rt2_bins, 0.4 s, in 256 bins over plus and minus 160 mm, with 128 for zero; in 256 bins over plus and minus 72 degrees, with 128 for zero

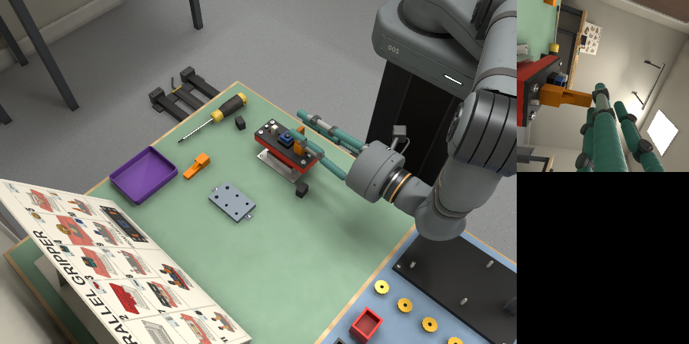R 381 -67 153, 1 -100 1, 85 1 52, 34. Base. Camera 840 278 809, -40 -41 -82, -69 73 -3

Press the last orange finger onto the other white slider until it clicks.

0 155 99 146 145 100 124 188 128 128 128
